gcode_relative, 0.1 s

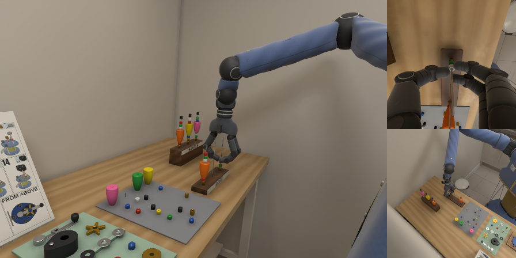R 756 -167 58, -1 0 -100, -88 -48 1, 4, tips 0 -15 159, 15 14 160, -15 10 159. Base. Camera 44 453 393, 81 -55 -22, -54 -84 7

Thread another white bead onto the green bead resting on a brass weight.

G91 G1 X0.0 Y0.0 Z0.0 A0.0 B0.0 C0.0 S7.0
M100 (thumb) 0.0 -1.0 0.0
M100 (index) 0.0 2.5 0.2
M100 (middle) 0.0 1.9 0.1
